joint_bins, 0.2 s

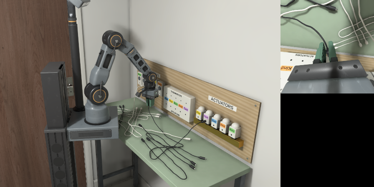R joints -22 15 127 2 36 -25, 391 136 144, 3 3 -100, -72 69 0, 12. Torso joints 576. Base. Camera 158 -1516 837, 10 93 -35, 99 -10 0

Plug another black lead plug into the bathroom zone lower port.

125 134 118 126 130 177 0 128 128 128 128
